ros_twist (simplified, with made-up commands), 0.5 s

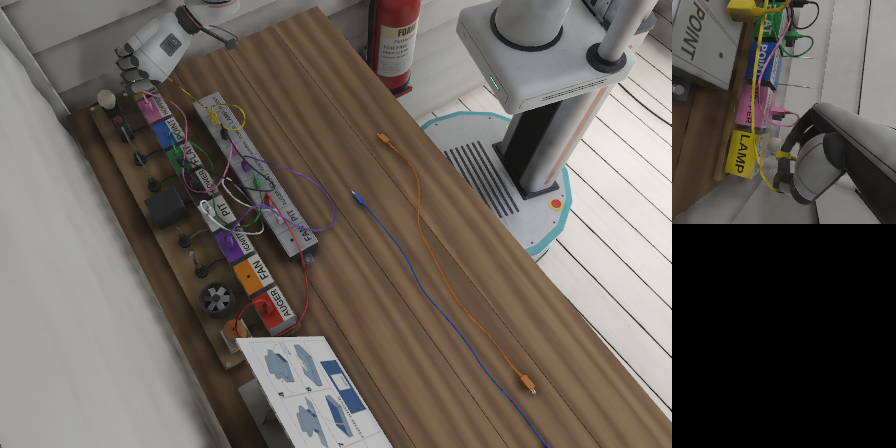R 987 -198 100, 72 -43 -55, 54 84 6, 0, tips 23 52 155, 26 81 157, 9 64 89, -14 62 79, -32 60 72. Base. Camera 834 835 1119, -15 -44 -89, -94 34 0

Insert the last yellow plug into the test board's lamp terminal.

twist: {linear: {x: 0.001, y: 0.000, z: -0.004}, angular: {x: 0.00, y: 0.00, z: 0.00}}
gripper: {position: 0.000}
thumb: {thumb_x: 0.001, thumb_y: 0.012, thumb_z: -0.009}
index: {index_x: 0.003, index_y: -0.010, index_z: -0.011}
middle: {middle_x: 0.000, middle_y: -0.002, middle_z: 0.001}
ring: {ring_x: 0.001, ring_y: -0.002, ring_z: 0.000}
little: {little_x: 0.000, little_y: 0.000, little_z: 0.000}
cmd_vel: {linear: {x: 0.000, y: 0.000}, angular: {z: 0.000}}
